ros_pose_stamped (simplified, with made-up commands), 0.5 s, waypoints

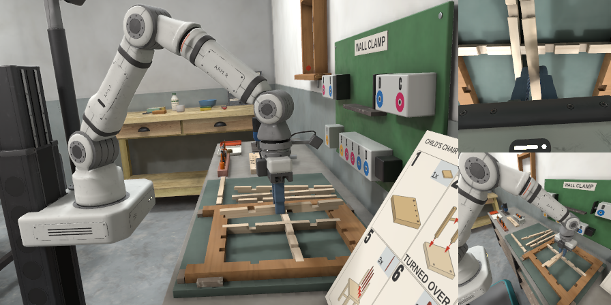R 583 -237 91, 0 0 -100, 11 -99 0, 14. Camera 548 -1002 383, -9 97 -21, 99 7 -8
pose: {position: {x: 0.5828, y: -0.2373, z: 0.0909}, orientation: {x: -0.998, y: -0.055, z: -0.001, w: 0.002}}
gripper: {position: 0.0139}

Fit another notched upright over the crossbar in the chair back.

pose: {position: {x: 0.5828, y: -0.2639, z: 0.0731}, orientation: {x: -0.999, y: -0.033, z: -0.001, w: 0.002}}
gripper: {position: 0.0000}
